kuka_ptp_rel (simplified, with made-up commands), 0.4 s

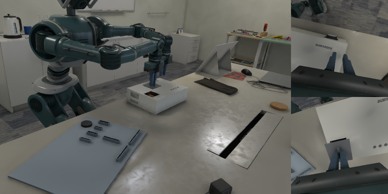R joints 85 4 -82 75 -96 95 -85, 477 43 149, -1 1 -100, 41 91 0, 7. L joints 88 58 -90 98 89 -88 -164, 472 302 129, -1 0 -100, 41 91 -1, 22. Torso joints 330. Base. Camera 766 -1111 578, -25 88 -40, 95 30 7

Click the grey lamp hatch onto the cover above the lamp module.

R: PTP_REL {A1 -0.31, A2 -0.19, A3 -0.35, A4 -0.37, A5 -0.21, A6 -0.14, A7 -0.26}
R: GRIP(3.9)
